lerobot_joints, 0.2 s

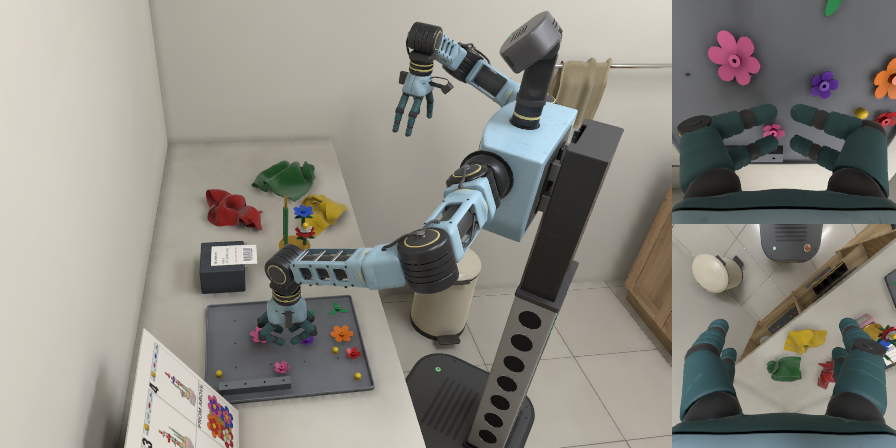R joints 99 24 -63 110 109 -115 2, 344 -50 1189, 0 0 -100, 0 100 0, 112, tips 19 -66 131, 19 66 131, -19 66 131, -19 -66 131. L joints 62 101 -87 100 -88 65 -140, 328 543 885, 0 -1 -100, -75 -66 1, 11, tips 19 13 109, 19 -14 109, -19 -14 109, -19 14 109. Torso joints 732. Base. Camera -180 1256 1855, 40 -70 -59, -85 -53 6
{"right_j1.pos": 98.6, "right_j2.pos": 24.0, "right_j3.pos": -63.0, "right_j4.pos": 109.9, "right_j5.pos": 109.3, "right_j6.pos": -115.2, "right_j7.pos": 2.2, "right_grip.pos": 100, "right_thumb_x.pos": 18.6, "right_thumb_y.pos": -65.8, "right_thumb_z.pos": 131.2, "right_index_x.pos": 18.6, "right_index_y.pos": 65.7, "right_index_z.pos": 131.2, "right_middle_x.pos": -18.6, "right_middle_y.pos": 65.7, "right_middle_z.pos": 131.2, "right_ring_x.pos": -18.6, "right_ring_y.pos": -65.7, "right_ring_z.pos": 131.2, "left_j1.pos": 62.0, "left_j2.pos": 100.7, "left_j3.pos": -86.6, "left_j4.pos": 99.8, "left_j5.pos": -88.5, "left_j6.pos": 65.5, "left_j7.pos": -139.9, "left_grip.pos": 10, "left_thumb_x.pos": 18.6, "left_thumb_y.pos": 13.2, "left_thumb_z.pos": 109.3, "left_index_x.pos": 18.6, "left_index_y.pos": -13.6, "left_index_z.pos": 109.4, "left_middle_x.pos": -18.6, "left_middle_y.pos": -13.5, "left_middle_z.pos": 109.2, "left_ring_x.pos": -18.6, "left_ring_y.pos": 13.9, "left_ring_z.pos": 109.0, "t1.pos": 732.3, "forward.pos": 0.0, "left.pos": 0.0, "turn_left.pos": 0.0}

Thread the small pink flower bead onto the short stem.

{"right_j1.pos": 98.5, "right_j2.pos": 24.0, "right_j3.pos": -63.0, "right_j4.pos": 109.9, "right_j5.pos": 109.3, "right_j6.pos": -115.3, "right_j7.pos": 2.2, "right_grip.pos": 100, "right_thumb_x.pos": 18.6, "right_thumb_y.pos": -65.8, "right_thumb_z.pos": 131.2, "right_index_x.pos": 18.6, "right_index_y.pos": 65.7, "right_index_z.pos": 131.2, "right_middle_x.pos": -18.6, "right_middle_y.pos": 65.7, "right_middle_z.pos": 131.2, "right_ring_x.pos": -18.6, "right_ring_y.pos": -65.7, "right_ring_z.pos": 131.2, "left_j1.pos": 60.5, "left_j2.pos": 99.6, "left_j3.pos": -88.2, "left_j4.pos": 93.8, "left_j5.pos": -86.6, "left_j6.pos": 62.3, "left_j7.pos": -143.4, "left_grip.pos": 9, "left_thumb_x.pos": 18.6, "left_thumb_y.pos": 13.3, "left_thumb_z.pos": 108.6, "left_index_x.pos": 18.6, "left_index_y.pos": -12.9, "left_index_z.pos": 109.0, "left_middle_x.pos": -18.6, "left_middle_y.pos": -13.3, "left_middle_z.pos": 108.9, "left_ring_x.pos": -18.6, "left_ring_y.pos": 13.5, "left_ring_z.pos": 109.0, "t1.pos": 732.3, "forward.pos": 0.0, "left.pos": 0.0, "turn_left.pos": 0.0}
